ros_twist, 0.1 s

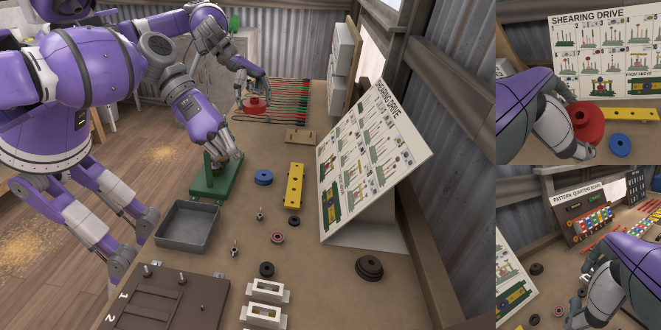R 585 -229 238, 50 26 -82, 46 -89 0, 25, tips 16 19 106, 16 74 108, 6 44 74, -10 40 66. L 565 70 207, 16 -39 -91, -93 -37 0, 41, tips 14 -10 124, 15 -86 126, 6 -45 63, -10 -43 56. Base. Camera 694 -679 529, -16 80 -58, 98 19 0

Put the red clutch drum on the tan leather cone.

right_twist: {linear: {x: 0.000, y: 0.000, z: 0.000}, angular: {x: 0.00, y: 0.00, z: 0.00}}
right_gripper: {position: 0.025}
right_thumb: {thumb_x: 0.000, thumb_y: 0.000, thumb_z: 0.000}
right_index: {index_x: 0.000, index_y: 0.000, index_z: 0.000}
right_middle: {middle_x: 0.000, middle_y: 0.000, middle_z: 0.000}
right_ring: {ring_x: 0.000, ring_y: 0.000, ring_z: 0.000}
left_twist: {linear: {x: -0.101, y: -0.074, z: 0.067}, angular: {x: 0.03, y: 0.02, z: 0.73}}
left_gripper: {position: 0.026}
left_thumb: {thumb_x: 0.000, thumb_y: 0.000, thumb_z: 0.000}
left_index: {index_x: 0.000, index_y: 0.000, index_z: 0.000}
left_middle: {middle_x: 0.000, middle_y: 0.000, middle_z: 0.000}
left_ring: {ring_x: 0.000, ring_y: 0.000, ring_z: 0.000}
cmd_vel: {linear: {x: 0.000, y: 0.000}, angular: {z: 0.00}}
